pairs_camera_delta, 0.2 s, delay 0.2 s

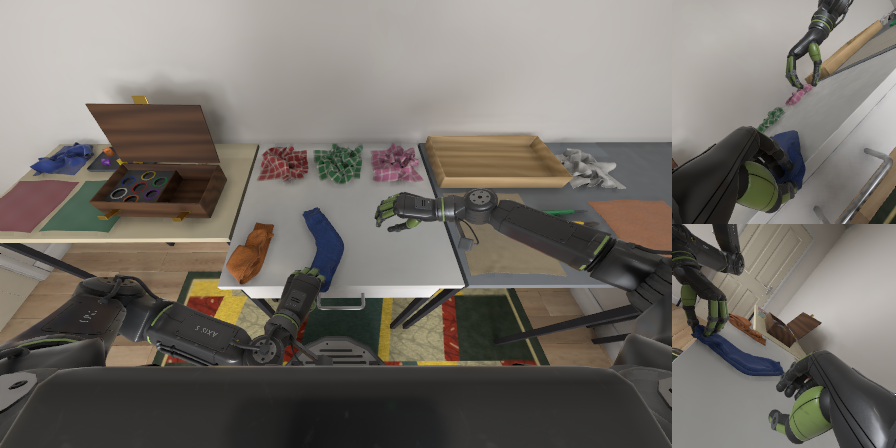R 138 4 620, -47 40 78, -85 -45 -28, 24, tips 15 27 124, 21 66 125, 4 67 125, -13 67 122, -27 68 110. L -48 164 583, 16 11 98, -30 95 -6, 12, tips 15 -34 125, 21 -61 126, 4 -60 125, -13 -60 122, -28 -62 110. Base. Head 0 55. Camera 1362, 0 -57 -82

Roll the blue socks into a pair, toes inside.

R: position x=+0 y=+0 z=+0 grip=-1 thumb thumb_x=+0 thumb_y=+0 thumb_z=+0 index index_x=+0 index_y=+0 index_z=+0 middle middle_x=+0 middle_y=+0 middle_z=+0 ring ring_x=+0 ring_y=+0 ring_z=+0 little little_x=+0 little_y=+0 little_z=+0 | L: position x=-2 y=+3 z=+1 rotation rx=-2.8 ry=-1.1 rz=+0.2 grip=+39 thumb thumb_x=+0 thumb_y=+18 thumb_z=+0 index index_x=-1 index_y=-23 index_z=-2 middle middle_x=+1 middle_y=-24 middle_z=-2 ring ring_x=+0 ring_y=-12 ring_z=+0 little little_x=-1 little_y=-18 little_z=+0 | base forward=+0 left=+0 turn_left=+0.0 | head pan=-0.2 tilt=+0.0
